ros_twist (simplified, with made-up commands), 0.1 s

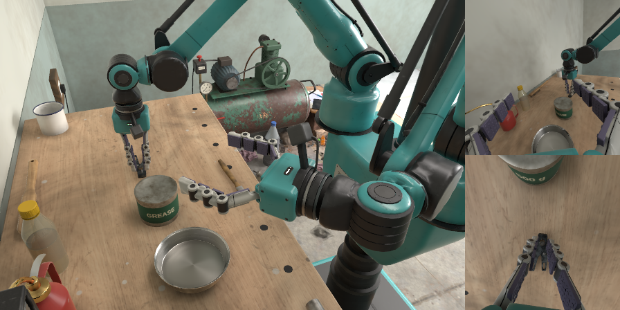R 617 -247 42, 0 0 -100, 98 -18 0, 19. L 532 120 291, 61 -79 -7, -79 -62 5, 116. Camera 649 543 619, -28 -76 -59, -94 35 1

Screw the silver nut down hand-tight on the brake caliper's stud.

right_twist: {linear: {x: 0.001, y: 0.003, z: 0.002}, angular: {x: 0.01, y: 0.00, z: 2.01}}
right_gripper: {position: 0.019}
left_twist: {linear: {x: 0.000, y: 0.000, z: 0.000}, angular: {x: 0.00, y: 0.00, z: 0.00}}
left_gripper: {position: 0.116}
